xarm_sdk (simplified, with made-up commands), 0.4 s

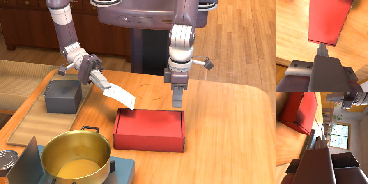R 465 -114 166, 66 71 -24, -2 34 94, 0. L 499 123 145, 8 -1 -100, -100 -5 -8, 0. Base. Camera 1401 120 789, -82 -11 -56, -13 99 -1
right.set_servo_cartesian([465.2, -114.3, 165.8, 104.3, 13.9, 140.3])
right.set_gripper_position(2)
left.set_servo_cartesian([498.9, 122.7, 145.4, -175.4, -0.7, -86.9])
left.set_gripper_position(0)
base.move(0.0, 0.0, 0.0)

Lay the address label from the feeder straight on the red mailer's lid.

right.set_servo_cartesian([499.2, -24.3, 163.4, 104.3, 13.8, 139.8])
right.set_gripper_position(0)
left.set_servo_cartesian([498.9, 122.8, 145.2, -175.4, -0.7, -86.9])
base.move(0.1, 0.0, 0.0)
